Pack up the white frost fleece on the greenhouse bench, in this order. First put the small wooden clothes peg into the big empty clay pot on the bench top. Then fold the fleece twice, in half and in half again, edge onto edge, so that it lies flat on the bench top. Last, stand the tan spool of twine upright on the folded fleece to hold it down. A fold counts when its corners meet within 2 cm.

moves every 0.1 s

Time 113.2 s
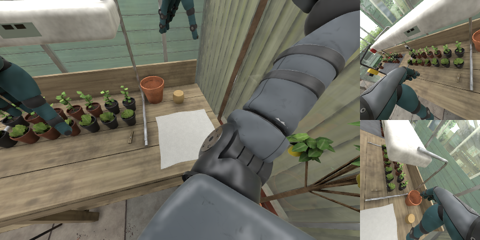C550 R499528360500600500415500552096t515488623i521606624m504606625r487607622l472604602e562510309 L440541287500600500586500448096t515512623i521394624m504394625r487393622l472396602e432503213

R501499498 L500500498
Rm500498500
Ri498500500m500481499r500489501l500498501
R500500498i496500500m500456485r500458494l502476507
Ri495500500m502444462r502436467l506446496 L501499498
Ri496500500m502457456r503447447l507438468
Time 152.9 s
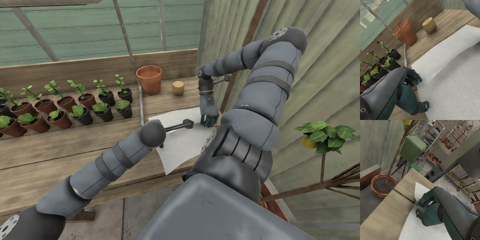C550 R535613341500600500523500403000t515545621i520558624m504559624r488556622l473558609e558527323 L479610316500600501534501406054t515487624i521419625m504419625r488418622l473416609e439570245

L502500497500499500500
hold
hold
L500501499
L500505498
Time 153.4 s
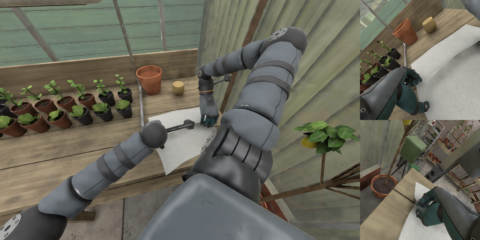C550 R535613341500600500523500403000t515545621i520558624m504559624r488556622l473558609e558527323 L480611315500600501535501406054t515488624i521419625m504419625r488418622l472416609e439570245

L501510498
L501511498
L500509498
L500509498
L499508498
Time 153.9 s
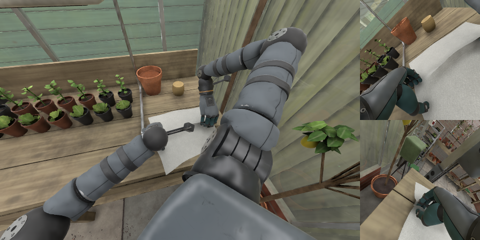C550 R535613341500600500523500403000t515545621i520558624m504559623r488556622l473558609e558527324 L480614316500600501535501406054t514488624i521419625m504419625r488418622l472416609e439572245

L499506498
L499505498t501497500i500503500m500503500r500503500l500503500
L499504498t501491500i500504500m500502500r500506500l500506500
L499503498t502483499i500508500m500504500
Lt502477497i500511499m500505499r500504500l500504500
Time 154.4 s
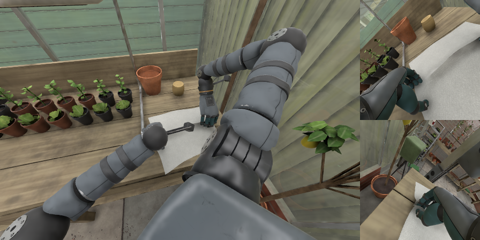C550 R535613341500600500523500403000t515545621i520558624m504559623r488556622l473558609e558527324 L480614315500600500535500406043t515480624i521423625m504422625r488423622l472421609e439572245

Lt502480496i500511498m500506499r500504500l500504500
L500503498t501487497i500510498m500506499r500506500l500506500
Lt500497500i500506500m500505500r500507500l500507500
Lt499504502i500502501r500506500
L500503497t499506502r500505500l500504500
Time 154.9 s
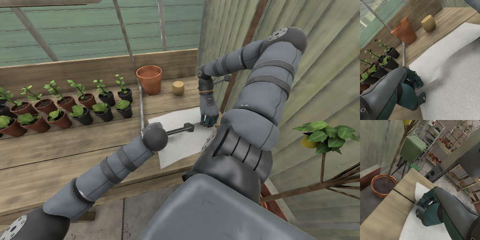C550 R535613341500600500523500403000t515545621i520558624m504559623r488556622l473558609e558527323 L480614316500600501535501406021t516467622i521432625m504429624r488431622l472429609e439572244

L500504497t499505502m500502501r500504500l500504500
Lt500504501
Lt500504501r500502500
Ll500501500
Lt500505501i500499500m500500501r500499500l500499500
Lt499507502i500497501m500499501r500495500l500495500
Lt499508502i500496501r500493500l500493500
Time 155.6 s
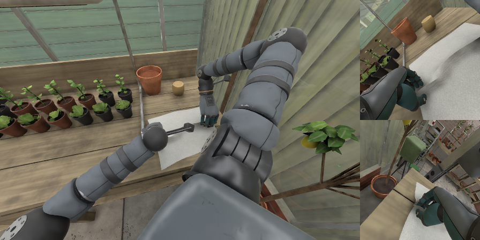C550 R535613341500600500523500403000t515545621i520558624m504559623r488556622l473558609e558527324 L480614316500600502535502406025t515471623i521431625m504430625r488432622l472430609e439572244

L500503497t500504501i500498500r500498500l500498500
L500504497t500505501i500500501m500501500r500499500l501500500
Lt500502501i500503500m500504500r500504500l500504500
Lt500498500i500502500m500501500r500505500l500505500
L500504497t501489498i500506499m500503499l500505500
Lt502482494i500509497m500505498r500504500
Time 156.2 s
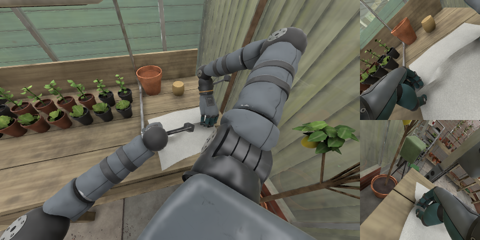C550 R535613341500600500523500403000t515545621i520558624m504559623r488556622l473558609e558527324 L480614315500600501535501406023t515470624i521432625m504432625r488435622l472433609e439572245

Lt502483495i499509498
Lt501489496i499508498m500504499r500502500l500502500
Lt500495499m500502500r500502500
L500503497t500495499i500505499m500502500r500502500l500503500
Lt500496499m500502500r500502500
